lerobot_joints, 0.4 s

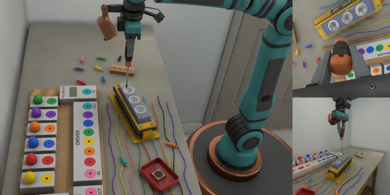R joints -6 -2 86 0 97 6, 620 62 278, 0 -1 -100, 0 100 -1, 32. Camera 772 1084 971, -17 -74 -65, -99 13 10
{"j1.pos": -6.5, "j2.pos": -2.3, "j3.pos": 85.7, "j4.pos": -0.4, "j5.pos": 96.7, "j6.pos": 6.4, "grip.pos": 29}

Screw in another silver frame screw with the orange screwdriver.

{"j1.pos": -18.6, "j2.pos": -3.1, "j3.pos": 86.9, "j4.pos": 0.0, "j5.pos": 96.1, "j6.pos": -2.3, "grip.pos": 21}
